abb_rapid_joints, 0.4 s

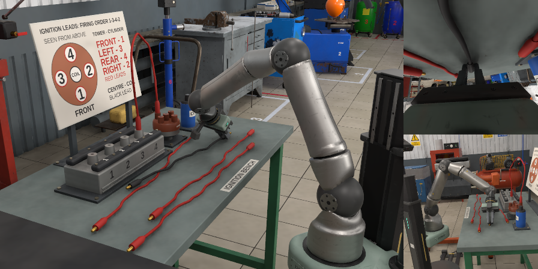R joints 74 23 5 103 -55 60 -62, 73 -543 839, -61 -34 -72, 43 -90 7, 15. Torso joints 292. Base. Camera 832 754 1397, -43 -83 -35, -89 46 0
MoveAbsJ [74.0,22.7,4.8,103.1,-55.0,60.3,-61.7], vmax, fine, tool0;
g_MoveTo 15.1;
Set_torso [292.1];
Set_base [0.0,0.0,0.0];

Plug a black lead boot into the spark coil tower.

MoveAbsJ [79.1,20.2,4.8,100.7,-48.1,57.5,-67.6], vmax, fine, tool0;
g_MoveTo 0.4;
Set_base [-0.2,-0.1,0.0];
